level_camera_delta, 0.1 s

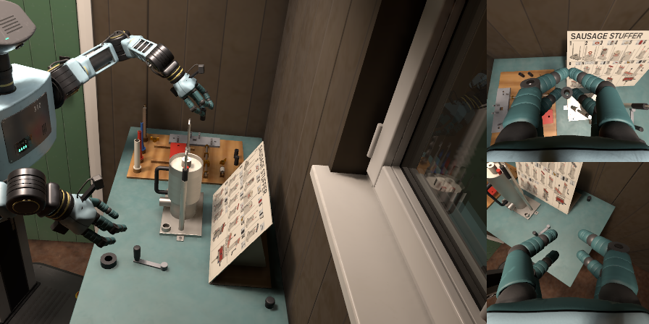R -200 723 737, 58 71 40, 57 0 -82, 28, tips 19 -22 131, 19 22 131, -19 22 131, -19 -23 131. L -30 726 1338, 72 69 -5, -4 -4 -100, 0, tips 19 7 130, 19 -6 130, -19 -16 131, -19 13 131. Base. Camera 1870, 7 57 82, 99 -13 0

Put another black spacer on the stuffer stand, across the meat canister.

R500500500500500500501i500500500m500501500r500500500 L466464468504517501500t500499499i500503499m500506498r500494498 B500500500
